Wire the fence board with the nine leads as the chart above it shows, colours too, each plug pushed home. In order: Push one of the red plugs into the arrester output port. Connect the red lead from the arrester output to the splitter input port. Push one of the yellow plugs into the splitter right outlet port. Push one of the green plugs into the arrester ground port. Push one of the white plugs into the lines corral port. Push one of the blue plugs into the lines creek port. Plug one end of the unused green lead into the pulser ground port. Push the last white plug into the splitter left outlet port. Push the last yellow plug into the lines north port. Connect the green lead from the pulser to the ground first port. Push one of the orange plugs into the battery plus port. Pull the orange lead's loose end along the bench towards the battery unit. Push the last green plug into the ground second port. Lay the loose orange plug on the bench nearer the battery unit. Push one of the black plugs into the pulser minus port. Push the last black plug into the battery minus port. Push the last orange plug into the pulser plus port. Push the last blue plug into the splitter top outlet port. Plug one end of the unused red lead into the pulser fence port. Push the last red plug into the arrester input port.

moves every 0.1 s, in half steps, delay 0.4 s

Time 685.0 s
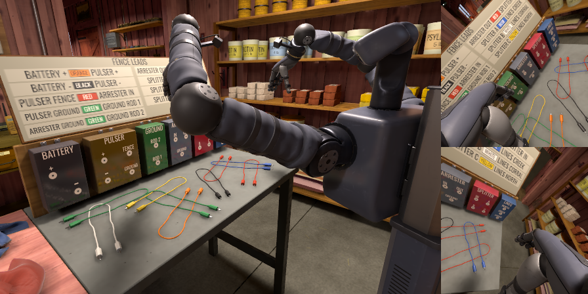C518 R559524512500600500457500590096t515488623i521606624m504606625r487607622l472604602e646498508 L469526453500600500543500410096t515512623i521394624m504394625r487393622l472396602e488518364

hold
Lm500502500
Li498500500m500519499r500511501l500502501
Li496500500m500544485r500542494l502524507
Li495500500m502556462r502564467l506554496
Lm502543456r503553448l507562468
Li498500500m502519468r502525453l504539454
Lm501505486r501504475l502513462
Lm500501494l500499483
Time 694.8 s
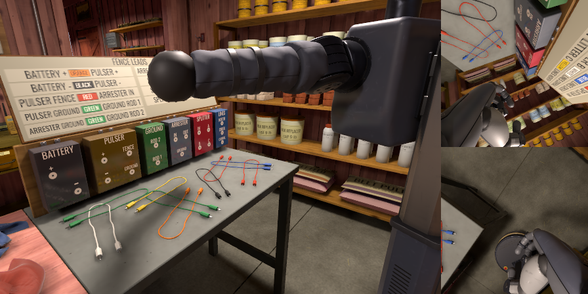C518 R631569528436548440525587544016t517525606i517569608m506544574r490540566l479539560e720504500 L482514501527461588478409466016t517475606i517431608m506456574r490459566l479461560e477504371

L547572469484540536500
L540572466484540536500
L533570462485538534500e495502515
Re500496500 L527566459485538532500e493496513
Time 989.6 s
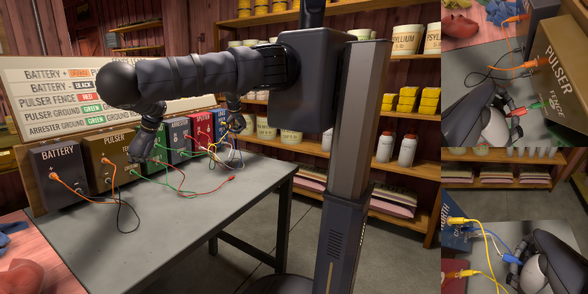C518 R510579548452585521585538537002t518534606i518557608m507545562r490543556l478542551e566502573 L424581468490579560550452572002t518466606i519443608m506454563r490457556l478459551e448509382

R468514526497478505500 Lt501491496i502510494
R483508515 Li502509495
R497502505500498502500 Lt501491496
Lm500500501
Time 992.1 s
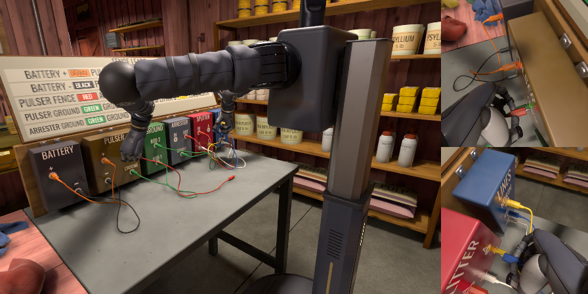C518 R492582557439579493556550566002t518534606i518557608m507545562r490543556l478542551e572503575 L415582476497580559550450571002t517466606i519443607m506454563r490457556l478459551e445508391

L485498515496482497500
L482498517498484500500
L479498520498488500500
L477498522498494498500t504480488
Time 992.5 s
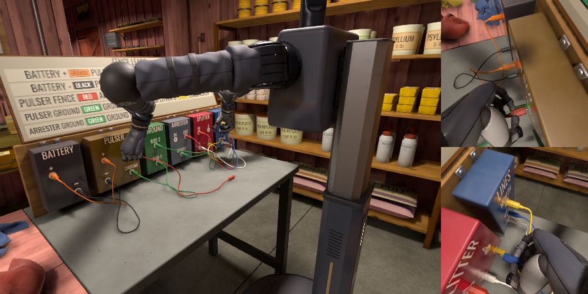C518 R492582557439579493556550566002t518534606i518557608m507545562r490543556l478542551e572503575 L415582477495581559547450573002t517466606i519443607m506454563r490457556l478459551e445509393

R495504505
hold
L490498516
hold
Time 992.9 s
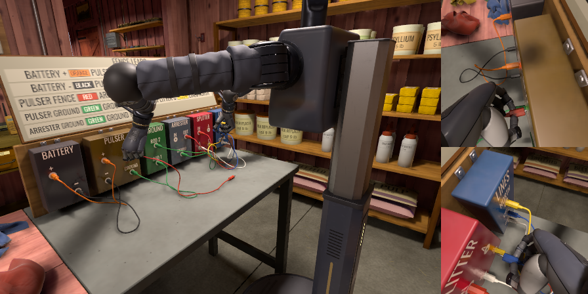C518 R492581556438578493556550566002t518534606i518557608m507545562r490543556l478542551e572503575 L414582478489583555537452579002t515465606i519443607m506454563r490457556l478459551e444509398

R497502505
R492504511498498500500
R488504516498496500500
R486504518498496498500 L491496514
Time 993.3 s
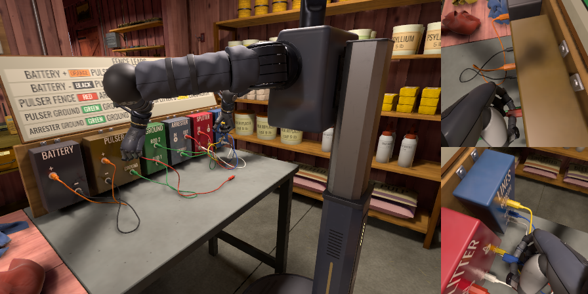C518 R492582557439579493556549566002t518534606i518557608m507545562r490543556l478542551e572503575 L412582479489583555535452580000t512464605i519443607m506454563r490457556l478459551e444509399

R484504517500496498500
R484504517500496500500 L491496514502500500500
R486504516
R487502514
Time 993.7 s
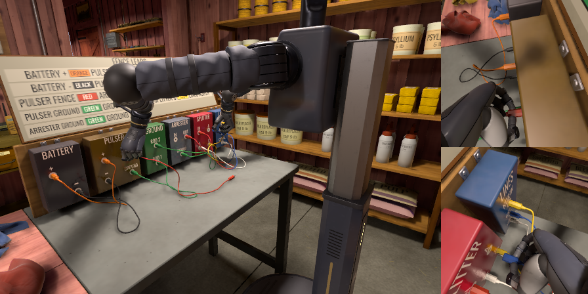C518 R491582558439579492555550567002t518534606i518557608m507545562r490543556l478542551e572503575 L412582479489583555535452580000t512464605i518442607m506454563r490457556l478459551e444509399

R490502510
R492502507
Rt503520489
hold
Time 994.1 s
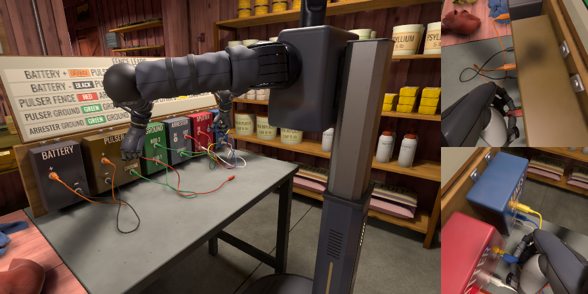C518 R488582561439579491554550568002t518534606i518557608m507545562r490543556l478542551e571503575 L412582479489583555535451580000t512464605i518442607m506454563r490457556l478459551e444509399

hold
R492500507500504500500
R488500510500508500500
R485500511498514498500
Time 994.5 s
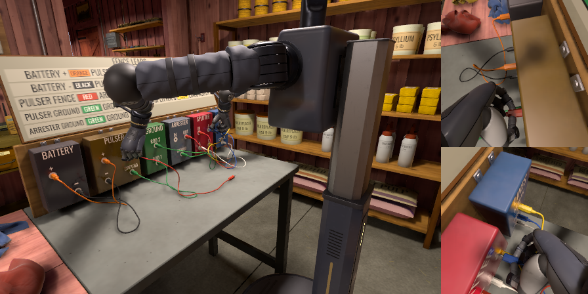C518 R488582561439579491554550568002t517534606i518557608m507545562r490543556l478542551e571503574 L412582479489583555535451580000t512464605i518442607m506454563r490457556l478459551e444509399

R483500515495520495500
R481500514495526493500
R478498518495526495500
R475498519495520495500
R477500524496514497500t506520487i505480486
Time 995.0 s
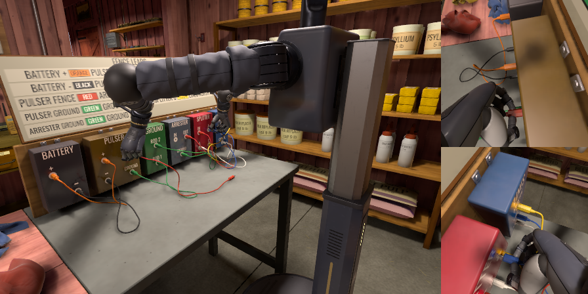C518 R487582562439579494558549565002t517534606i518557608m507545562r490543556l478542551e569504574 L412582479489583555535451580000t512464605i518442607m506454563r490457556l478459551e444509399

R477500522
R482500517500502500500
hold
hold
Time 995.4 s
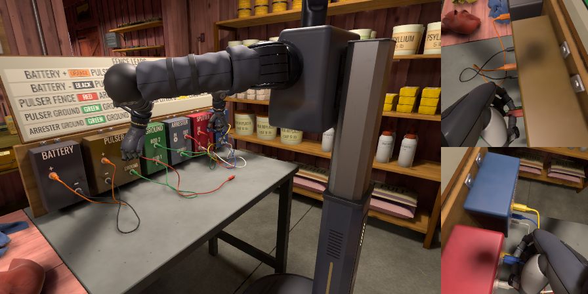C518 R485582562443582500569549553001t514535606i518557608m507545562r490543556l478542551e564504572 L412582479489583555535451580000t512464605i518442607m506454563r490457556l478459551e444509400

R492500511t503511495i502488494 L498498510t504490495i502511495
R501500504t500499500i500499500 L505498505t500499500i500501500
R502500500t500498500i500501500 L505498503t500501500i500499500
R504498499500502498500t500497500i500502500 L506496499500502500500t500503501i500498500
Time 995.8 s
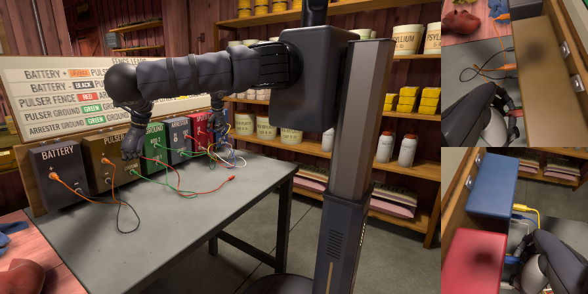C518 R485582563444583502572548550001t513535606i518558608m507545562r490543556l478542551e563505571 L412582479489583555535451580000t512464605i518442607m506454563r490457556l478459551e444509399

R518484494501508496500t500496501i500503500 L513484486502508498500t500504500i500498499
R536470483503518495500t501493500i499509499m500499503r500499502l500499501 L521470470507518495500t500508500i499493499m500501503r500501502l500501501
R557462463506526491500t503492500i499510499m500499506r501497503l501497503 L530456447514530491500t502508501i499491499m500501506r500504504l501503503
R570466439508532489500t503495500m500500507r500498506l501498505 L537452430519540486500t503506501i499493500r500501505l501502505
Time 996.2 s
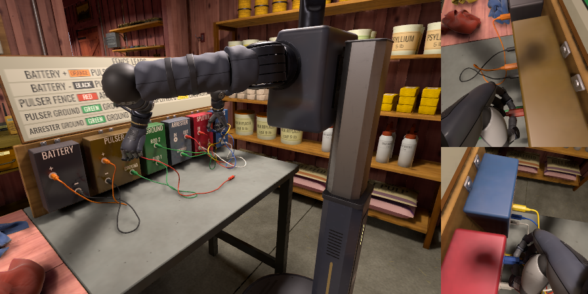C518 R485582563443582502572548549004t513533606i518559608m507545562r490543556l478542551e564504572 L413582479489582555535451580003t512465606i518440608m506454563r490457556l478459551e444509398

R571484415508532489500t503498500i500503500m500500506r500499504l500499503 L545464422521550480500t504503500m500500506r500501503
R565502397506530489500m500500505l500500502 L549482422522556474500m500500505r500500506
R552516388505534487500m500499504r500500502l500500502e436512466 L551492425520558472500i500501500m500501505l500499503
R535520383505538485500m500499503e413518447 L550496429518558471500r500501505l500500504
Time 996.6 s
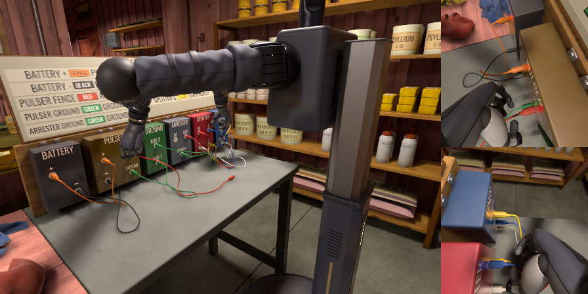C518 R494576558449585513581543539016t514526606i517568607m507544566r490541558l478540553e565501572 L418575471503578562545444569015t513473606i517432607m506456567r490459558l478461553e446506386

R508518377506546481500r500500502e392514422 L545496434514554472500r500500502l500500503
R482516373505556477500r500500502l501500502e389520405 L539496441511548476500m500500501
R470528379503558476500r500500502e407548401 L532498456508540479500
R471546386499554477500r500500502e436594407 L523500468505528485500
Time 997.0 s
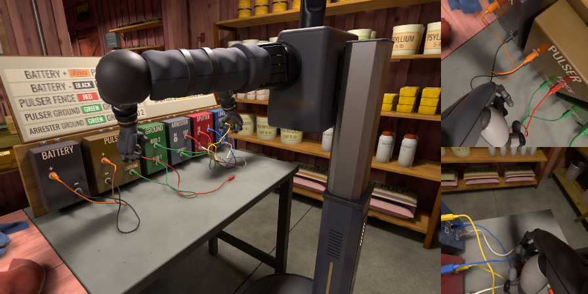C518 R507577537461588528592535520017t516525606i517570607m507544573r490540562l478539556e557502568 L431570454543564564555426538017t517475606i517431607m506456573r490460564l478461557e457504363

R486570401498546481500r500500502l500500501e470632418 L513498486502516492500
R501588416497540485500l500500501e495632427 L507498497
R507594440497536487500e505600440
R504592460497534487500e506570450
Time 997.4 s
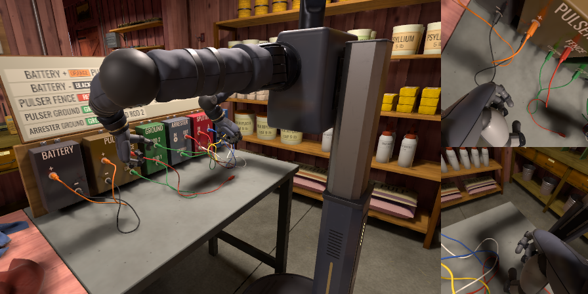C518 R505582511490590542597518482017t516525606i517570607m507543574r490540565l479539558e535509549 L439569442571550550550414515016t517475606i517431607m506457574r490460566l478461559e463504357

R502576480496530489500e512558464
R501556494495522493500e517548477
R502532500496512497500e513528488
hold
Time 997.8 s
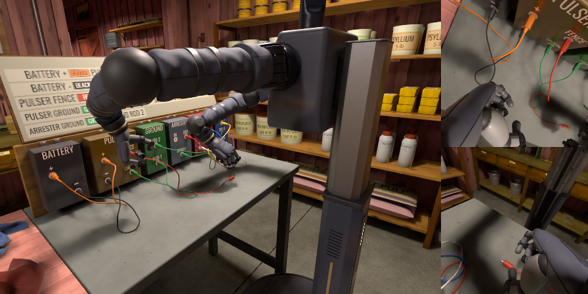C518 R505600494515591539588506453017t516525606i517570607m507543574r490540566l479539559e531534533 L441569441574548546549413512016t517475606i517431607m506456574r490460566l478461559e463504356

hold
hold
hold
hold
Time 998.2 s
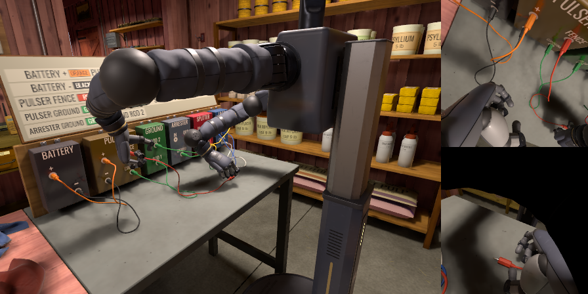C518 R506610492525590534581500441017t516525606i517570607m507543574r490540566l479539560e533544527 L441569441574548546548413512016t517475606i517431607m506456574r490460566l478461559e463504357

R505508503
R513518507500502500500
R515526507
R511528504
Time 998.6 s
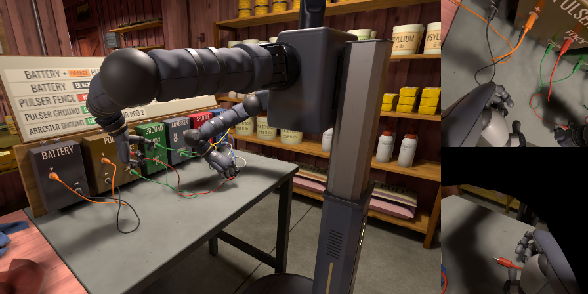C518 R506610492525591534581500441017t516525606i517570607m507543574r490540566l479539560e534544527 L441569441574548546548413512016t517475606i517431607m506456574r490460566l478461559e463504357

R506526501
R502518500
R500510500
hold
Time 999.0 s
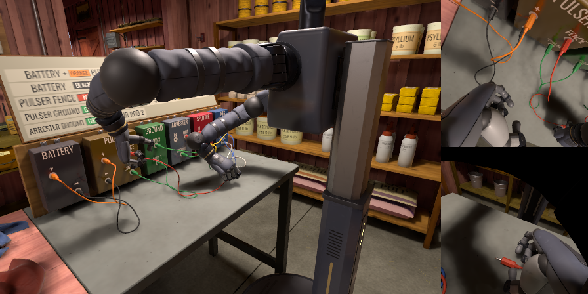C518 R508614493525591534581500441017t516525606i517570607m507543574r490540566l479539560e535545528 L441569441574548546549413512016t517475606i517431607m506456574r490460566l478461559e463504357

hold
hold
Rt501505500i500495500
hold
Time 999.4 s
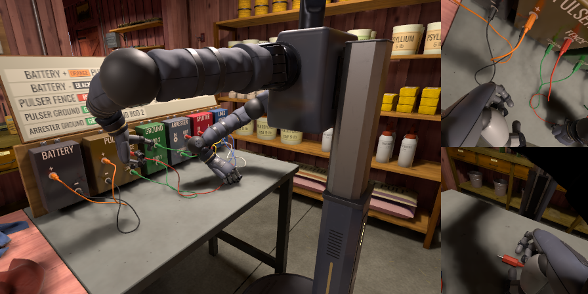C518 R508618493525591534580500441017t517525606i517570607m507543574r490540566l479539560e536547526 L441569441574548546549413512016t517475606i517431607m506456574r490460566l478461559e463504357

Ri500495500
Rt500502500i500495500
Ri501495500
Rt500501500i501495500
Rt500503500i501495500
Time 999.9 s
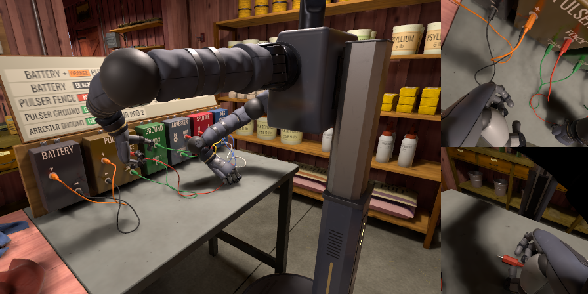C518 R508618493525591534581500441011t518529606i517565608m507543574r490540566l479539560e536547526 L441569441574548546548413512016t517475606i517431607m506456574r490460566l478461559e463504357

Rt500504500i500495500
Rt500504500i500495500
Rt500502499i500497499
Rt501507496i502493496m500500498r500500497l500500498
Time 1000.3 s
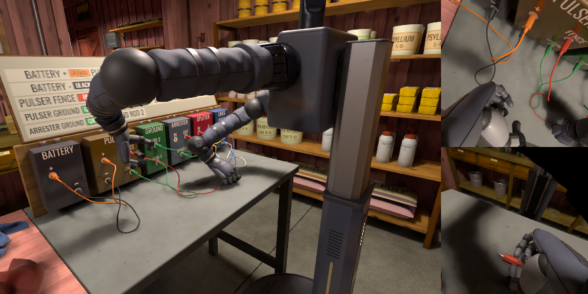C518 R508618493525591534581500441007t518530606i518560608m507543574r490540566l479539560e536547526 L441569441574548546549413512016t517475606i517431607m506456574r490460566l478461559e463504357

Rt501512494i502489493m500500497l501500497
Rt501513494i502487493m500500497r500500497
Rt501508496i502491495m500500497r500500497l501501497
Rt500505498i500494497m500500497r500500497
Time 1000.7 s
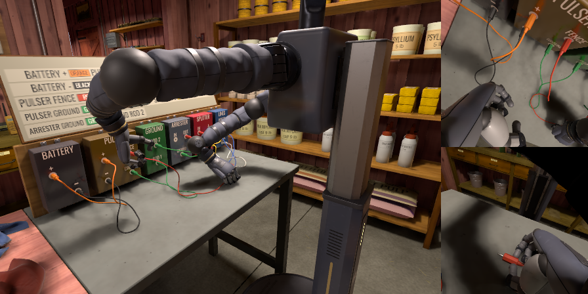C518 R508618493525591534580500441003t518532607i518557608m507543574r490540566l479539559e536547526 L441569441574548546549413512016t517475606i517431607m506456574r490460566l478461559e463504357

Ri497494497m500500497l500500498
Rm500500497r500500497l500500498
Rm500500497l500500498
hold
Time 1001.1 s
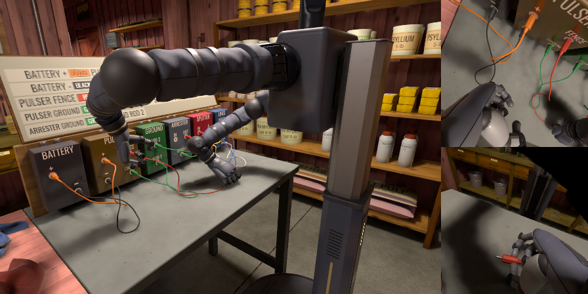C518 R508618493525591534581500441002t517534606i522557608m507543570r490540562l479540556e536547526 L441569441574548546548413512016t517475606i517431607m506456574r490460566l478461559e463504357

R500494502500498500500t501508496i501491495m500500497r500501498l500501498
R500484502502494502500t501509495i501490494m500501498
R500466502503488505500i502489494m500501498r500501498
R498446502503480507500r500501499l500501499
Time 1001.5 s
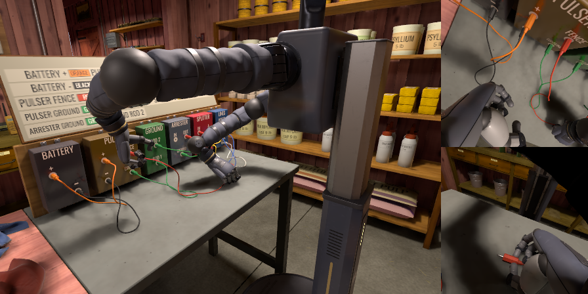C518 R508618493525591534581500441002t517534606i519557608m507544566r490540559l479540553e536547526 L441569441574548546549413512016t517475606i517431607m506456574r490460566l478461559e463504357

R489430504504470509500m500501499
R474420509508458512500
R458426514507452514500r499501499
R445442519505450515500
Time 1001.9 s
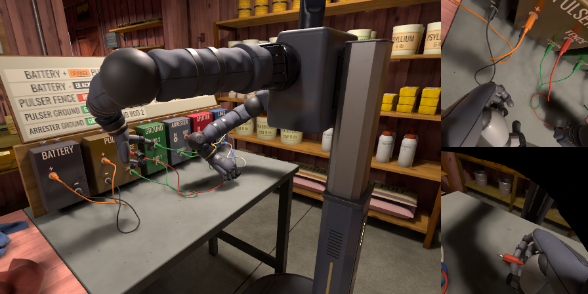C518 R508613494520591537584503446002t517534606i518557608m507544564r490541557l478541552e535545528 L441569441574548546548413512016t517475606i517431607m506456574r490460566l478461559e463504357

R438456524503450517500
R438464524503450517500e488470499
R440470524501450516500e497484505
R440474524498450518500t501511494i502488492r500501500
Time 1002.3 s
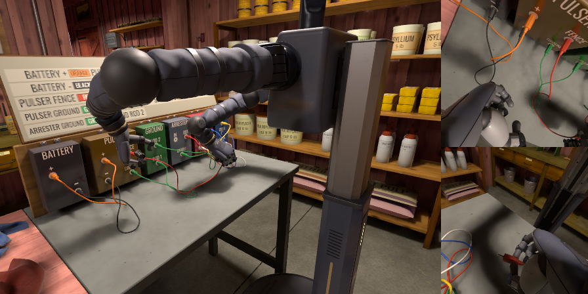C518 R500597496498590544596514476002t517534606i518557608m507545563r490542556l478542551e530534531 L441569441574548546548413512016t517475606i517431607m506456574r490460566l478461559e463504357

R437474526496450518500t501510495i502488493r500501499e500470520
R437472526494450517500t501509496i500490494e507482526
R437472526492450517500e512484531
R437472528492450517500t504509495e515486534
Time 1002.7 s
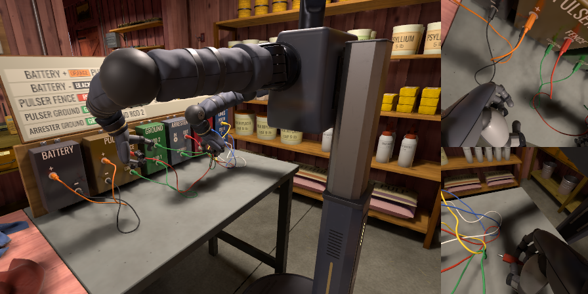C518 R486589501471588538596526513002t517534606i519557608m507545563r490542556l478542551e527527531 L441569441574548546548413512016t517475606i517431607m506456574r490460566l478461559e463504357

R438478532491452514500t504509495e519494535
R441490539491456512500t504510495i501489494e521494535
R449500538492464511500t503512493i502487492
R458506532494472509500t503514492i502485491
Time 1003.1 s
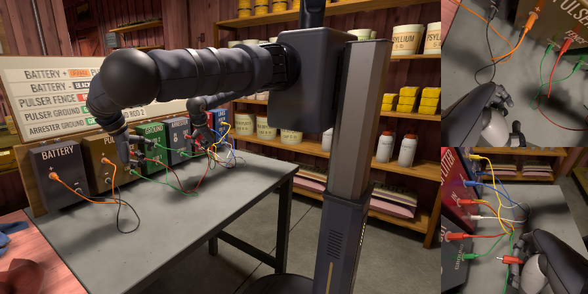C518 R471583506449584519580539545002t515534606i520557608m507545563r490543556l478542551e529522536 L441569441574548546548413512016t517475606i517431607m506456574r490460566l478461559e463504357

R473506523497482505500t502516490i502483489
Rt502518489i504482488
Rt502514492i503485491m500500499
Rt501510495i502489494r500501499l500501499
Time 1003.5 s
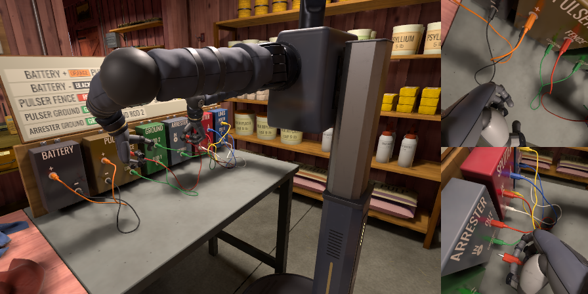C518 R459581512440580499562548562002t518534606i520557608m507545563r490543556l478542551e533520544 L441569441574548546549413512016t517475606i517431607m506456574r490460566l478461559e463504357

Rt501509496i502490495
hold
Ri499490494l501499501
hold
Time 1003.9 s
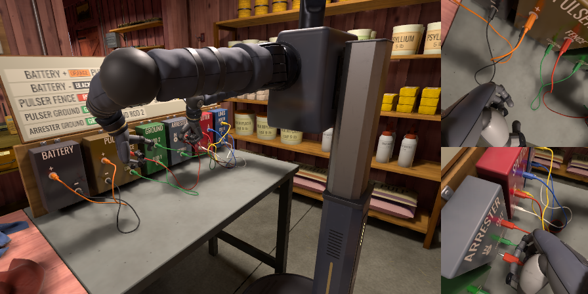C518 R456582515438578493556550567002t518534606i519557608m507545562r490543556l478542551e534520545 L441569441574548546548413512016t517475606i517431607m506456574r490460566l478461559e463504357

hold
R500500500
hold
hold
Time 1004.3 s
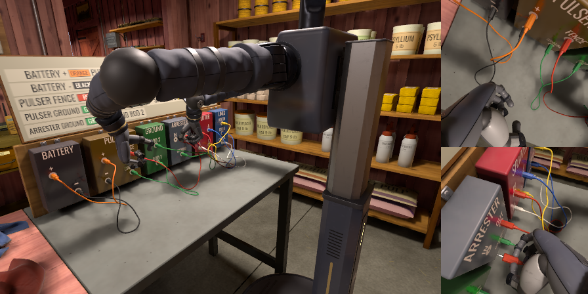C518 R456582515438578493556550566002t517534606i519557608m507545562r490544555l478542550e534520545 L441569441574548546548413513016t517475606i517431607m506456574r490460566l478461559e463504357

R497500505498498500500
R492500509
R489500512500498500500
R487500512500496500500
R487500512
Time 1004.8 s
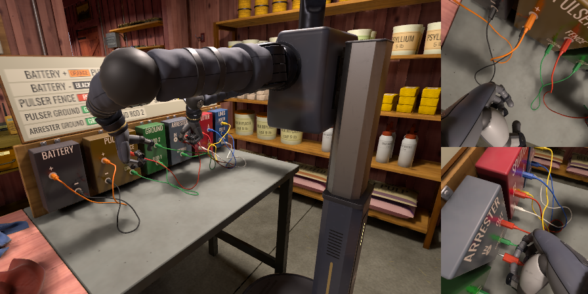C518 R456582515438578492556550567002t518534606i518557608m507545562r490544555l478542551e534520545 L441569441574548546549413512016t517475606i517431607m506456574r490460566l478461559e463504357

R487500512
R490500510
R492500507
R495500503
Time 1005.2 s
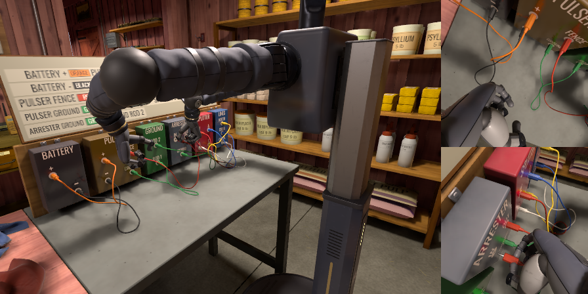C518 R453582517439579491554550567002t518534606i518557608m507545562r490544555l478542551e534520545 L441569441574548546549413512016t517475606i517431607m506456574r490460566l478461559e463504357

R497500504500500500500t502511494i503488493m500500501r500499501
Rt502513493i503486492
Rt502515491i503484490
Rt502518489i504482487
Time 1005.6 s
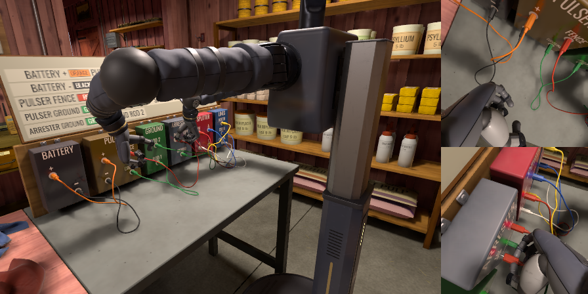C518 R451582519439579490554550567002t517534606i518557608m507545562r490544555l478542551e533519545 L441569441574548546549413512016t517475606i517431607m506456574r490460566l478461559e463504357

R495498505500502500500t503520488i505480486
R492498507500506500500i504480486
R490498508498514498500
R488498510497522495500
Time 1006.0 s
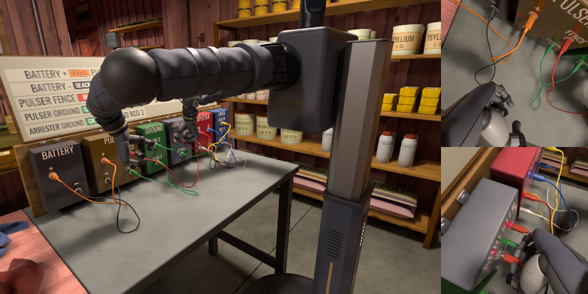C518 R451582519439579490554550567002t517534606i518557608m507545563r490543556l478542551e533519545 L441569441574548546549413512016t517475606i517431607m506456574r490460566l478461559e463504357

R487498514495526493500
R484498517495528493500
R483498521497522495500
R483500521496514497500 L497502504
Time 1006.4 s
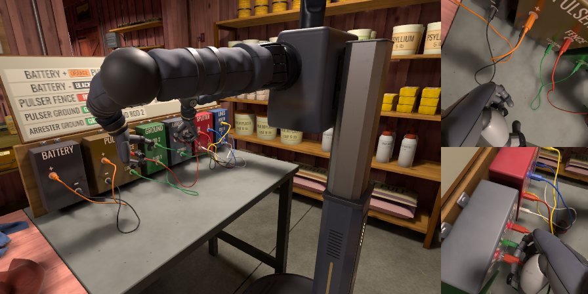C518 R450582520439579493558550564002t517534606i518557608m507545563r490543556l478542551e532520543 L441569441574548546549413512016t517475606i517431607m506456574r490460566l478461559e463504357

hold
hold
R486500518
hold
